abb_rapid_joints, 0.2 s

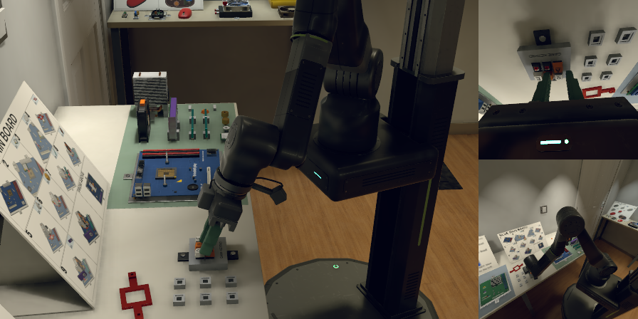R joints -42 48 97 -38 30 94, 528 263 47, 33 -12 -94, 33 95 0, 26. Torso joints 434. Base. Camera 829 1122 705, -35 -81 -47, -92 39 0
MoveAbsJ [-42.3,48.1,97.1,-38.3,30.2,94.0], vmax, fine, tool0;
g_MoveTo 25.7;
Set_torso [433.7];
Set_base [0.0,0.0,0.0];

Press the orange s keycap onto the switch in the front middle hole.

MoveAbsJ [-41.8,44.9,98.0,-35.9,32.0,91.7], vmax, fine, tool0;
g_MoveTo 29.2;
Set_base [-0.1,-0.1,0.0];
